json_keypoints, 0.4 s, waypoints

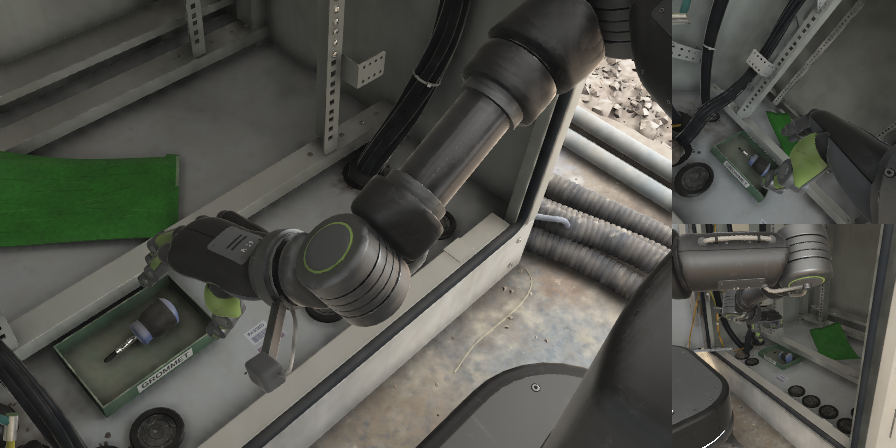R 460 44 250, 31 14 -94, 93 18 34, 64, tips 16 10 113, 25 89 113, 7 91 115, -12 46 64, -26 44 58. Camera 88 234 807, 46 -48 -74, -69 -72 4
{"arm": {"points": [422.3, 26.8, 363.1, 420.8, 36.5, 236.2, 498.9, 51.3, 264.5], "thumb": [16.3, 9.5, 113.4], "index": [25.4, 88.9, 112.8], "middle": [6.6, 91.3, 114.8], "ring": [-11.9, 46.0, 63.7], "little": [-25.8, 43.8, 58.2]}}

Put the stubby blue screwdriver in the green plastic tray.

{"arm": {"points": [413.6, 24.1, 371.9, 410.9, 35.1, 245.0, 489.5, 51.6, 273.4], "thumb": [16.5, 8.8, 113.4], "index": [25.5, 91.1, 112.9], "middle": [6.5, 91.6, 114.8], "ring": [-11.9, 45.8, 63.4]}}
